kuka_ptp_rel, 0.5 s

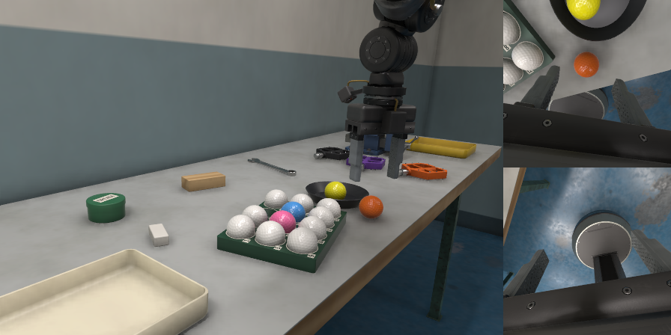R joints 123 -5 -106 95 -68 31 -169, 456 38 229, 0 0 -100, 0 -100 0, 110. L joints 101 18 -116 68 -73 18 155, 633 228 86, 0 0 -100, 25 -97 0, 70. Torso joints 661. Camera -5 511 258, 96 -9 -25, -9 -100 3

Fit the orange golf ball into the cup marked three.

R: PTP_REL {A1 -0.01, A2 -0.05, A3 -0.03, A4 -0.09, A5 0.00, A6 0.03, A7 -0.06}
L: PTP_REL {A1 -2.68, A2 -0.17, A3 -0.15, A4 -0.79, A5 1.71, A6 -1.71, A7 -0.56}
